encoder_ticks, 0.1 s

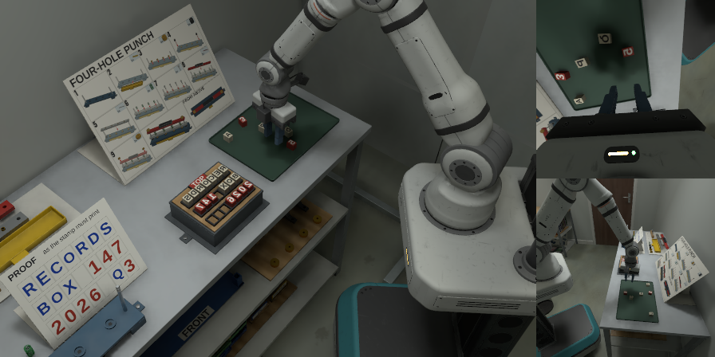R joints 31 35 114 0 31 -77, 476 -250 842, 0 0 -100, -72 70 0, 30. Torso joints 490. Base. Camera 440 863 1948, 3 -66 -75, -100 -5 1
2401,2452,3342,2049,2397,1175,30,490,0,0,2048

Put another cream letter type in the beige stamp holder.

2470,2483,3321,2045,2385,1129,30,490,0,0,2048
